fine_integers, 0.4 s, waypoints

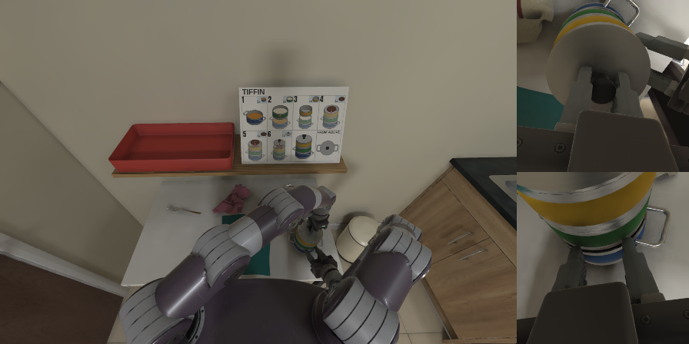R 331 -244 58, 79 21 -57, 25 -97 -1, 39. L 391 -233 163, -5 0 -100, -97 -24 5, 24. Base. Head 0 48. Camera 22 -4 944, 67 0 -74, 0 -100 0
33112,-24434,5781,-26604,-3319,-13819,3945,39112,-23253,16264,24487,-19089,-627,2447,0,0,0,-12,8380

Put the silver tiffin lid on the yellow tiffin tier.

33264,-24331,5764,-26607,-3382,-13901,3900,38786,-23343,16369,24164,-18689,-1148,0,7,16,4,-15,8378
